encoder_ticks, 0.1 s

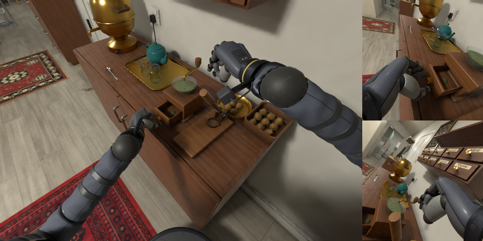R joints 59 42 -51 128 23 -61 50, 566 -75 274, 59 32 -75, 66 35 67, 0, tips 21 44 81, 17 46 124, 6 44 74, -10 40 66, -22 39 60. L joints 6 23 -28 122 -11 -66 105, 550 119 44, 57 -54 -62, -68 -73 0, 34, tips 15 -23 124, 21 -71 125, 4 -72 125, -12 -72 122, -27 -74 109. Torso joints 659. Camera 138 -17 548, 64 5 -77, 6 -100 -2
2716,2523,1465,3507,2313,1360,2612,0,21,44,81,17,46,124,6,44,74,-10,40,66,-22,39,60,2122,2307,1732,3440,1919,1297,3240,34,15,-23,124,21,-71,125,4,-72,125,-12,-72,122,-27,-74,109,659

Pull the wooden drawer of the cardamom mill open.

2715,2523,1465,3507,2313,1360,2611,0,21,44,81,17,47,125,6,44,74,-10,40,66,-22,39,60,2118,2330,1754,3496,1951,1255,3225,45,15,-17,124,21,-77,125,4,-77,125,-12,-77,122,-27,-79,109,659
